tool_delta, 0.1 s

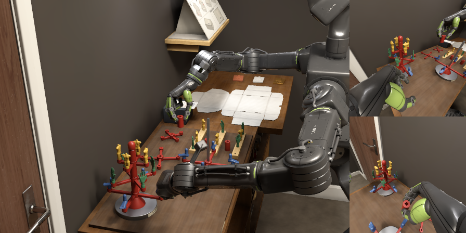R 0 682 1482, 3 90 -44, -100 1 -6, 15, tips 15 31 124, 24 61 125, 6 62 125, -10 43 56, -22 42 51. L 1 762 1153, 35 79 50, 82 0 -57, 22, tips 15 -21 124, 15 -73 125, 7 -43 74, -10 -40 66, -22 -39 60. Base. Camera 926, -1 42 91, 100 3 0

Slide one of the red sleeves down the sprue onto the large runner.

R520453473505501491486t501516495i499491497m500494497r500500500l501499501 L500500500500500500501t500500500i500500500m500500500r500500500l501500500 B500500500
